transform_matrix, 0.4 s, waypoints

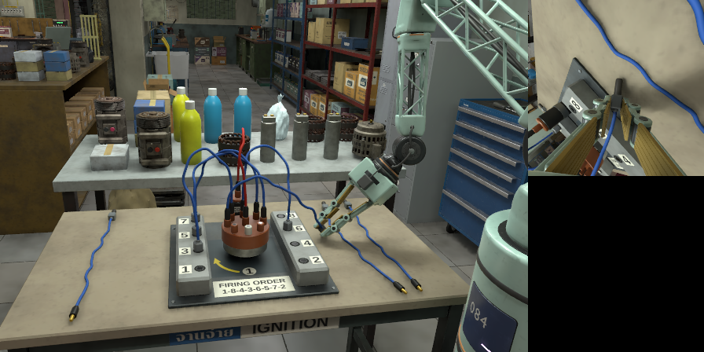R 275 -558 47, 66 -8 -75, -45 75 -48, 20. Base. Camera 675 586 655, -17 -92 -35, -99 17 3
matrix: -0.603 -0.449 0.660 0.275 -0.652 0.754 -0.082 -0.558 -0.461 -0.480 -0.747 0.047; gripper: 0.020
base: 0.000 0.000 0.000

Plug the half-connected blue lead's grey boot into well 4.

matrix: -0.556 -0.441 0.704 0.270 -0.610 0.793 0.015 -0.541 -0.565 -0.421 -0.710 0.093; gripper: 0.000
